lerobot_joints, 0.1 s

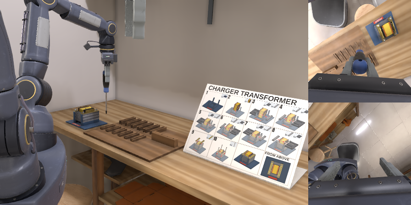R joints -92 14 -98 69 -6 111 -9, 346 -279 481, 0 0 -100, 0 -100 0, 110. L joints -11 5 -49 93 -12 72 146, 334 482 254, 0 0 -100, -2 100 0, 31. Torso joints 526. Base. Camera 260 -889 493, 20 95 -25, 98 -20 3
{"right_j1.pos": -92.1, "right_j2.pos": 14.1, "right_j3.pos": -98.3, "right_j4.pos": 68.7, "right_j5.pos": -6.4, "right_j6.pos": 111.1, "right_j7.pos": -8.6, "right_grip.pos": 100, "left_j1.pos": -11.2, "left_j2.pos": 5.3, "left_j3.pos": -49.5, "left_j4.pos": 92.5, "left_j5.pos": -12.4, "left_j6.pos": 72.1, "left_j7.pos": 146.1, "left_grip.pos": 29, "t1.pos": 525.7, "forward.pos": 0.0, "left.pos": 0.0, "turn_left.pos": 0.0}

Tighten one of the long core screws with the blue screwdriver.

{"right_j1.pos": -92.1, "right_j2.pos": 14.1, "right_j3.pos": -98.3, "right_j4.pos": 68.7, "right_j5.pos": -6.4, "right_j6.pos": 111.1, "right_j7.pos": -8.6, "right_grip.pos": 100, "left_j1.pos": -8.0, "left_j2.pos": 0.8, "left_j3.pos": -53.1, "left_j4.pos": 91.6, "left_j5.pos": -14.1, "left_j6.pos": 74.0, "left_j7.pos": 152.1, "left_grip.pos": 20, "t1.pos": 525.7, "forward.pos": 0.0, "left.pos": 0.0, "turn_left.pos": 0.0}
